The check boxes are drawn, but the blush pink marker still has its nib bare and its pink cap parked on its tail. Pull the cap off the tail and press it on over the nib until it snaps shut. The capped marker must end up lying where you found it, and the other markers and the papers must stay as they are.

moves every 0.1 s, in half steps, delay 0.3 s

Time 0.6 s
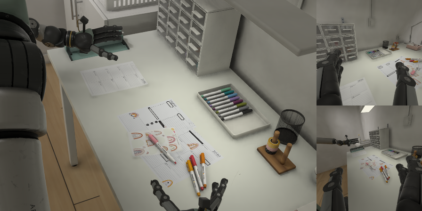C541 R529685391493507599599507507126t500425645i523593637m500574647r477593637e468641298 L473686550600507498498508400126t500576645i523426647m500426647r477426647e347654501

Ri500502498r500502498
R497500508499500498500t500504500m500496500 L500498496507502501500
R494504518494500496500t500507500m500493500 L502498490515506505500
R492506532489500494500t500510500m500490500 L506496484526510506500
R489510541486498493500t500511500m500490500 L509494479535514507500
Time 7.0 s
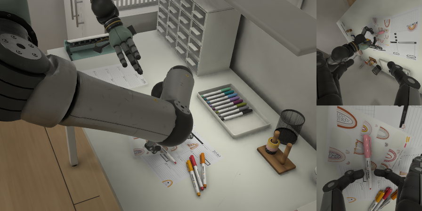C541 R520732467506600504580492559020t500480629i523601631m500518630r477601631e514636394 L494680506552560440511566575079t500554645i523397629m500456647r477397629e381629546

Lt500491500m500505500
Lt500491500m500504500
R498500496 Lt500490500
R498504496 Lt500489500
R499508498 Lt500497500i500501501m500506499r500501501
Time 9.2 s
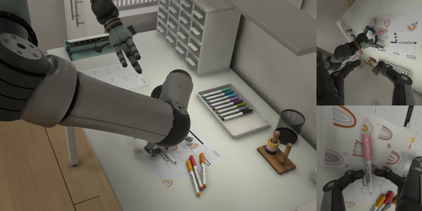C541 R520735467507600504580492559020t500480629i523601631m500518630r477601631e512637395 L494680506552560440511566575040t500530645i523397629m500472647r477397629e381629546

Rm500495500
Rt500503500m500495500
Rt500500499m500498499
Rt500503498i500501499m500495497r500501499
Rt500505497i500498502m500492495r500498502
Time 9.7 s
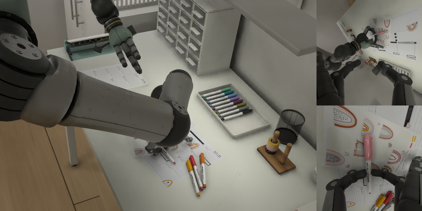C541 R520735467507600504580492559008t500485629i523600631m500511631r477600631e512637395 L494680506552560440511566575040t500530645i523397629m500472647r477397629e381629546

Ri500494505m500491495r500494505
Ri500493505m500492496r500493505
Ri500493505r500493505
hold
Rt500505497i500494504r500494504
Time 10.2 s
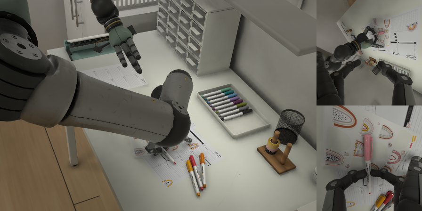C541 R520735467507600504580492559005t500486629i523596635m500509630r477596635e512637395 L494680506552560440511566575040t500530645i523397629m500472647r477397629e381629546

Ri500494504r500494504
R498496496t500507496i500495503m500489494r500495503
R498490496t500511493i500497502m500483489r500497501
R498480496t500513493i500498501m500481488r500498501
R501464497t500512493i500498501m500482488r500497502
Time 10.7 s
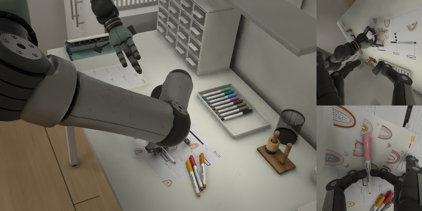C541 R520735467507600505580492559005t500486628i523589640m500509630r477589640e513637395 L494680506552560440511566575040t500530645i523397629m500472647r477397629e381629546

R502450499503500503500t500512493m500481487r500495503
R504438498509498511500i500497501r500496502
R507434497517496519500i500497501e532476458 L501496493
R512436497523496525500i500497502r500499500e538468447 L509494485
R510442498525494529500i500495502r500498501e531474446 L520492474
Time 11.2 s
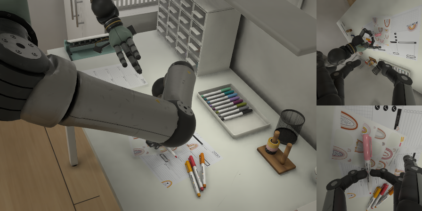C541 R520727467506600506580492559004t500487628i523585642m500509630r477584643e515635392 L494680506552560440511566575040t500530645i523397629m500472647r477397629e381629546

R511448500528494530500e520488448 L528492464
R514452503528494530500i500498501r500497501 L536496457
R514456503527494528500i500499500 L546502448
R514462503526494526500 L550510442
R514468503522496521500 L548518443
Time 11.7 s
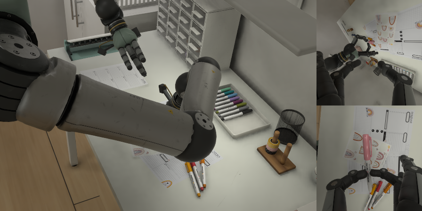C541 R522710468481594528578497562004t500487628i523578645m500509630r477580644e523629378 L499679500552560439511566575040t500530645i523397629m500472647r477397629e385632545

R512474502515498515500 L541522448
R509480501509498511500 L533524456
R505486502508498508500 L528522464
R501492502 L521520474
R499498498 L517516478
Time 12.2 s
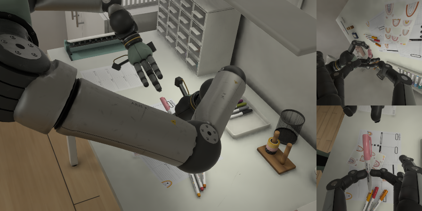C541 R526701469462581544576500565004t500487628i523577645m500509630r477578645e524629371 L512683485552560439511566575040t500530645i523397629m500472647r477397629e399641539

L511510485
L506506489
hold
hold
hold
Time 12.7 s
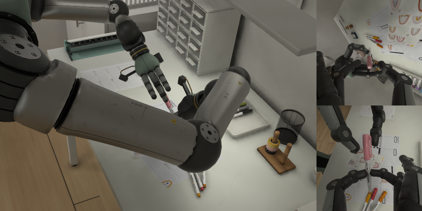C541 R527700469460579546575500566004t500487628i523578645m500509630r477578645e524629371 L517688480552560440511566575040t500530645i523397629m500472647r477397629e405646535

hold
L497498499t500498500m500503500
Lt500495500m500505500
L497500497m500505500
L497500497t500495500m500505500
L497498499t500495500m500505500
Lt500495500m500505500
Lt500495500m500505500
